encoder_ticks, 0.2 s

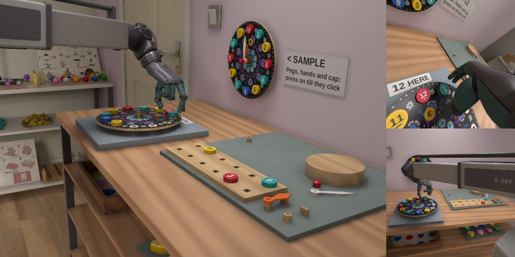R joints -29 84 273 -37 -90 97, 759 271 81, -1 -2 -100, 40 -92 1, 60, tips 15 10 122, 24 85 123, 6 85 123, -8 31 78, -18 32 70. Torso joints 705. Base. Camera 137 -738 350, 55 79 -27, 82 -57 2
1713,3008,273,1624,1029,3157,60,15,10,122,24,85,123,6,85,123,-8,31,78,-18,32,70,705,0,0,2048

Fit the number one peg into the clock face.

1713,3005,231,1618,1153,3001,60,15,10,122,24,85,123,6,84,123,-8,31,77,-18,32,71,705,0,0,2048
